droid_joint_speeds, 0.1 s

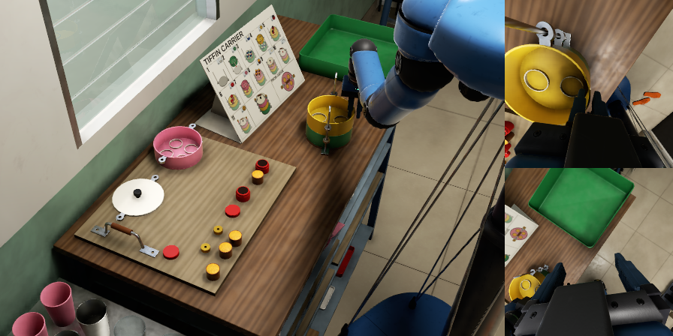R joints 20 18 115 0 -108 0, 548 -386 1149, 40 -15 -91, -34 -94 0, 94. L joints -38 33 58 0 -91 -12, 512 -118 955, 0 0 -100, -76 -65 0, 16. Torso joints 832. Base. Camera -475 1077 2122, 57 -46 -68, -62 -78 0

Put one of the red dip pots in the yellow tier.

[0.00, 0.00, -0.01, 0.00, 0.00, 0.00, 0.00, 0.06, 0.00, 0.22, 0.00, -0.22, -0.06, 0.83, 0.000, 0.000, 0.000, 0.00]
